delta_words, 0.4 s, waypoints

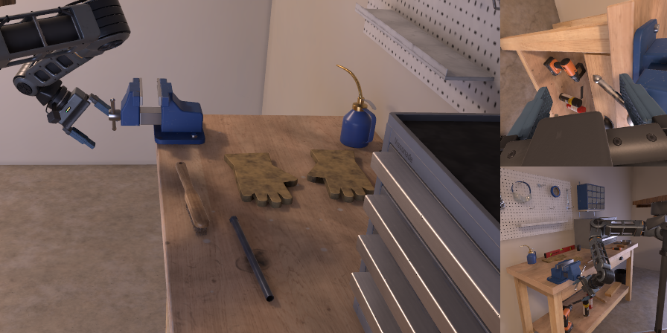R -342 705 1599, 77 62 11, 62 -78 8, 94. Camera 1571, 3 44 90, 100 -8 0

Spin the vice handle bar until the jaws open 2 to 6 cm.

R right 6 down 9 near 84 ccw 1 tipleft 2
